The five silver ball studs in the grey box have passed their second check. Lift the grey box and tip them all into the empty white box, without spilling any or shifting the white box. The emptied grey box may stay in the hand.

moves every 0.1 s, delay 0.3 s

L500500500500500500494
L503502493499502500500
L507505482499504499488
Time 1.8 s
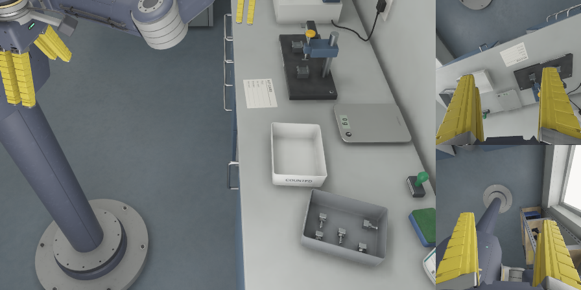C551 R415623391500600500477500403110e393588311 L521650497500600500523500597110e468618435

L513508469498507499500
L517511458497509498485
L520514453496511498500
L520515450495512497493
L520515450495512497500
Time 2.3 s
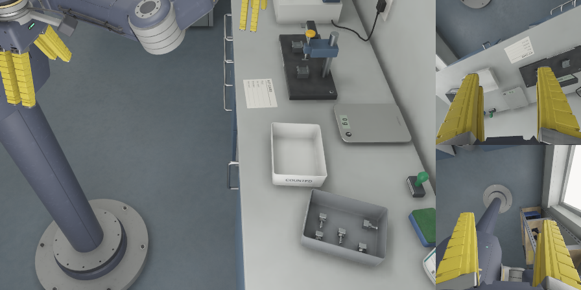C551 R415623391500600500477500403110e393588311 L526653486501600497532502595094e465620432

L520515451495512496494
L520516451495513496500
L520517452495513495493
L520517452495514495500
L519518452495514495493e498518498
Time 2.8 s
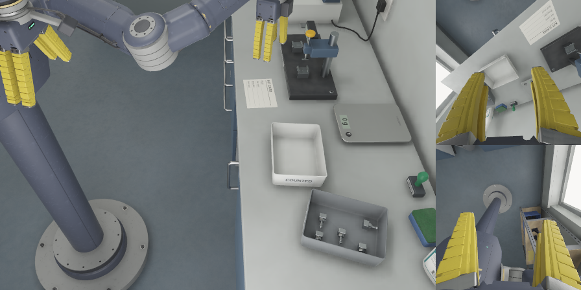C551 R415623391500600500477500403110e393588311 L537661460505599489552507585082e462629427

L519519452495515494500e499518500
L519520451495515493493e500519501
L519521452495516493500
L519521453494516492494
L517522456494516491500
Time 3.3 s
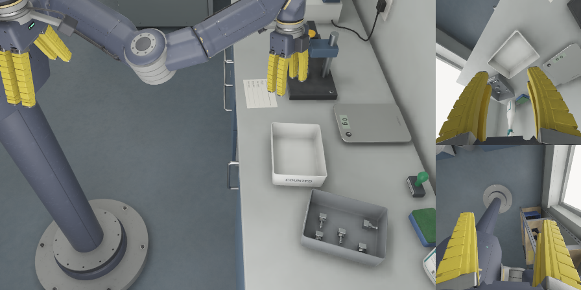C551 R415623391500600500477500403110e393588311 L547670435509598480573508568064e462638427

L516522458494516491493
L515523460495517491500
L514522464495517490493
L512523467495516489500
L511523470495516489493
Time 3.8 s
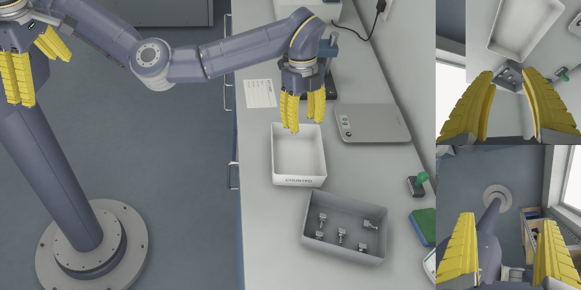C551 R415623391500600500477500403110e393588311 L555682411513594469591502543053e463645430

L510524473496516489500
L509523476496515488500
L507523479496515488500
L505524482496515488500
L504523486497514489500
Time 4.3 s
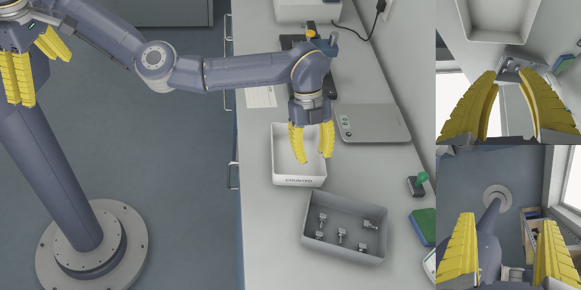C551 R415623391500600500477500403110e393588311 L560694396518589458598487515042e464649432

L502520490497512489500
L501516494498510491500
L501513496498507493500
L501508498499504495500
hold
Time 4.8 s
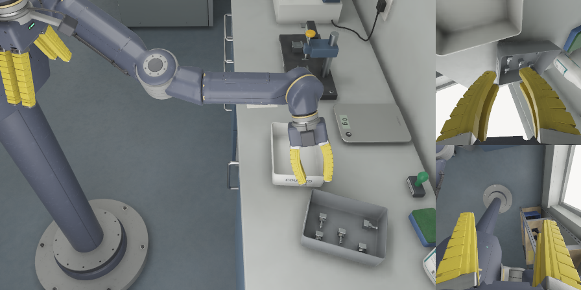C551 R415623391500600500477500403110e393588311 L562705389523583449595469493042e463655433

hold
hold
L500501499
L500508494499500499500
L501518489499500498500
L500526485499499498500
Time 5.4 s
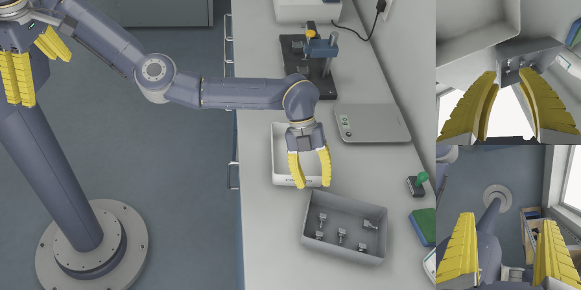C551 R415623391500600500477500403110e393588311 L562707388524581447593465490042e462657432

L500529484499499497500
L498527485
L498524488
L498518491
L498513494
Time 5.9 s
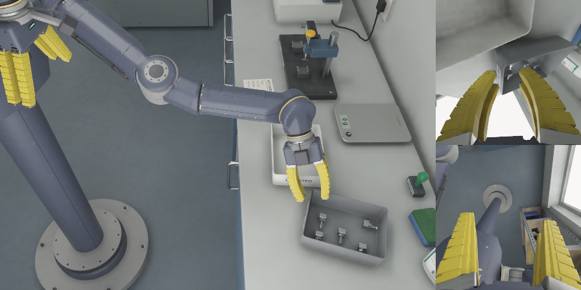C551 R414623391500600500477500403110e393588311 L562718382527580446592462491042e463661435

L499506496
hold
L500500500
L500500500500499500460
L500500500500500500460
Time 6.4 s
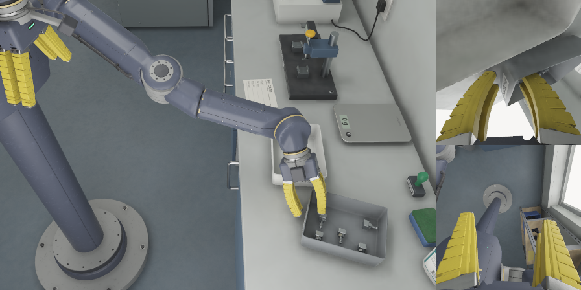C551 R415623391500600500477500403110e393588311 L561725378528579446592462491042e464662438

L500500500500500500460
hold
L500500500500500500466
hold
hold
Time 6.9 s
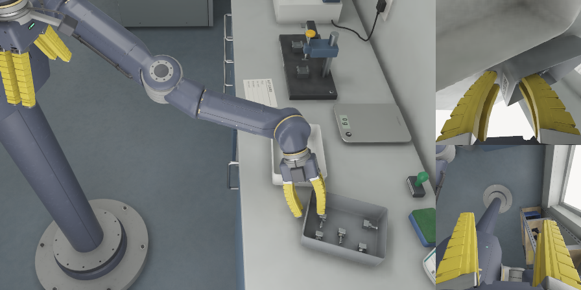C551 R415623391500600500477500403110e393588311 L561725378528579446592462491027e464662437

hold
L500499500
L500493500
L500484501
L500474502
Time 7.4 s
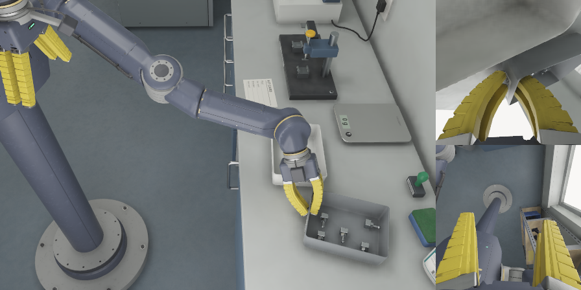C551 R415623391500600500477500403110e393588311 L561725378528579446592462491002e464662438

L499469502
L499468504
L499474504
L500485503
L500494500
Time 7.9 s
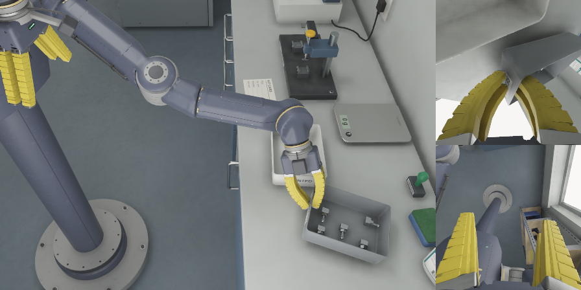C551 R415623391500600500477500403110e393588311 L560715379527580446592462491003e460659431

hold
hold
L500499500499500498500
hold
L501497504499502498500
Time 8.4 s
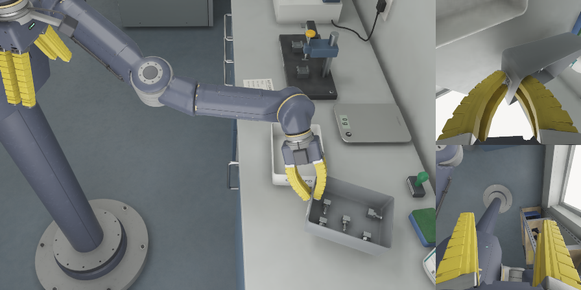C551 R415623391500600500477500403110e393588311 L560710380527580447592463491003e460658430

L503492511500506496500
L505487519502511494500
L505484524503515493500
L505482528504517492500
L505482529505517492500
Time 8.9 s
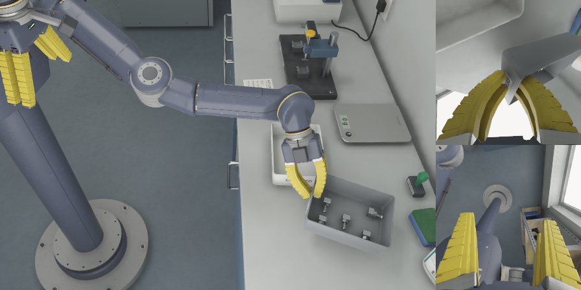C551 R415623391500600500477500403110e393588311 L561708383527579445590459485003e460658430

L505482528505517492500
L505482528505517492500
L506483529506517491500
L505483527506517491500
L505484526506516491500
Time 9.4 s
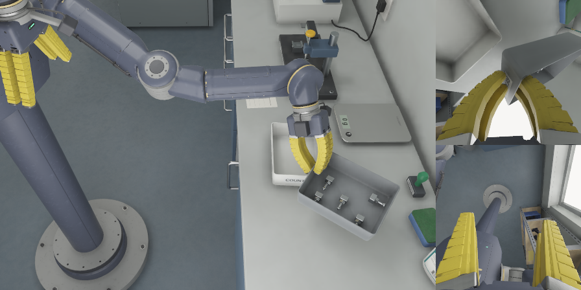C551 R415623391500600500477500403110e393588311 L563700397520582446575452455003e466655436

L505484525506515491500
L505484525506515490500
L505484524507515490500
L505485524507515490500
L505486523507515490500
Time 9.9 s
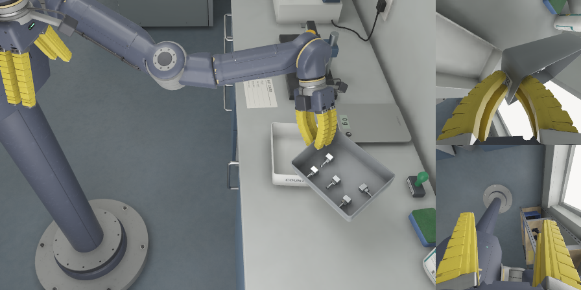C551 R415623391500600500477500403110e393588311 L566691411518585451550449430003e470653442

L504486522507514489500
L504486522507513489500
L504487521508513489500e502505506
L505488520508513489500
L504489519508513488500
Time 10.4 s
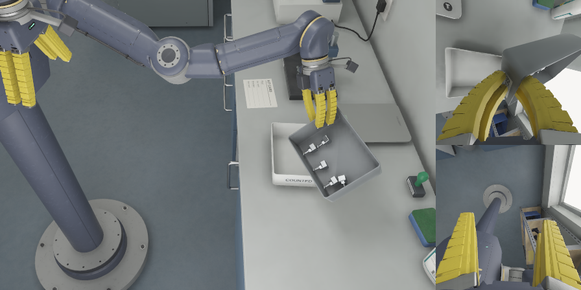C551 R415623391500600500477500403110e393588311 L568684423522588459519455413003e471653444

L503488518508512488500
L503489518508512488500
L504489517508512488500
L504490516508511488500
L504490515509511487500
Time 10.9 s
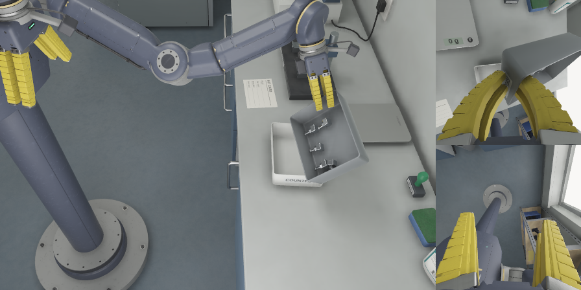C551 R415623391500600500477500403110e393588311 L570678433532589468489470405003e471657445

L503490515509511487500
L503491514508511487500
L502492513508510487500
L501493512508510486500
L498495510507508486500
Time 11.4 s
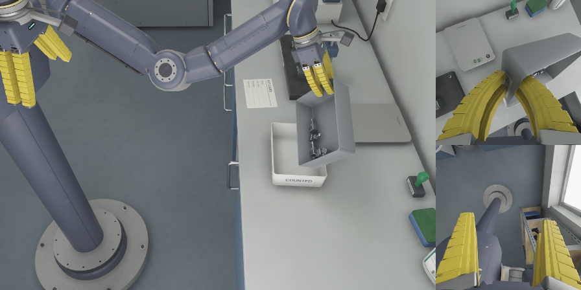C551 R415623391500600500477500403110e393588311 L572673442546585475465492407003e469663444

L494498507506505485500
L490501505505501484500e477533492
L487503503503498484500e475540497
L487504502502497486500e477540503
L488504501501496488500e481535508
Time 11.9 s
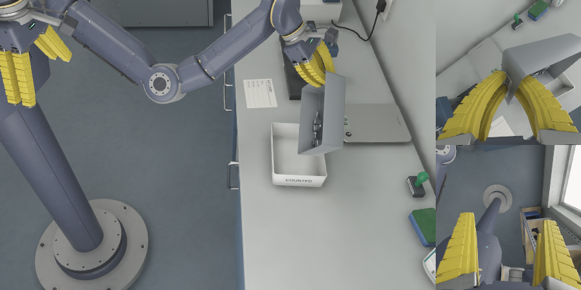C551 R415623391500600500477500403110e393588311 L571671447564574480453517413003e461676442

L492502500501497492500e488524508
hold
hold
hold
hold
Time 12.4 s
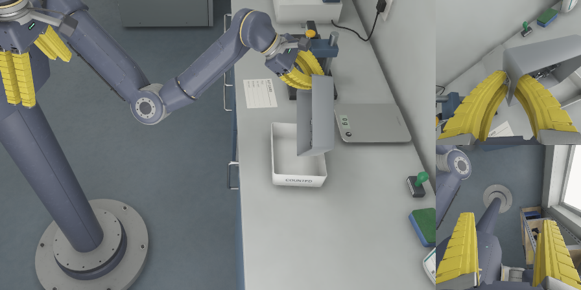C551 R415623391500600500477500403110e393588311 L565673448579560487463530412002e452691444

L497502501499499496500e494513506
L493506501500497492500e486526512
L491513501500497488500e478536516
L491517500500497487500e474539518
L491519501500497487500e473537520
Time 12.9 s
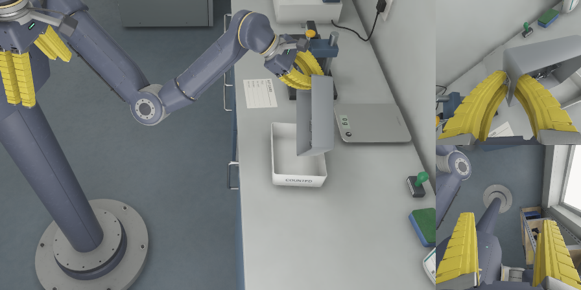C551 R415623391500600500477500403110e393588311 L565674448581558488465531412002e450696446

L490517501500496487500e473533519
L491512500500495488500e474526511
L492507500500494489500e478520508
L492502500500494490500e483516508
L492500501501494490500e484512504
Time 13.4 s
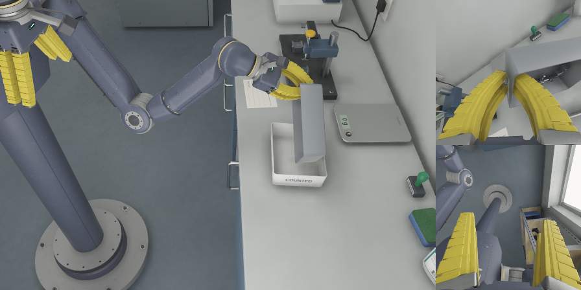C551 R415623391500600500477500403110e393588311 L560682448592539495478540411001e436713455

L494499501501494491500e485509500
L494499500501494492500e487507500
L494499501500494492500e489507501
L494500501500494493500e489506501
L494500501500495493500e490506501
